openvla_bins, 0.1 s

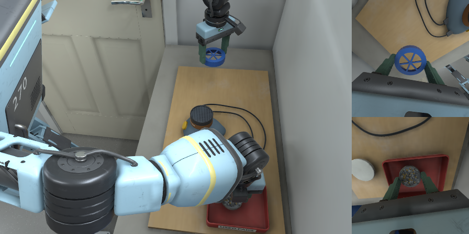R 143 204 709, 4 62 78, 100 -2 -3, 54. L 122 -204 913, 4 64 77, -85 43 -31, 75. Base. Camera 1552, -4 -63 -77

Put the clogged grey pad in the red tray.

128 131 131 128 128 128 124 128 128 128 128 128 128 153 128 128 128
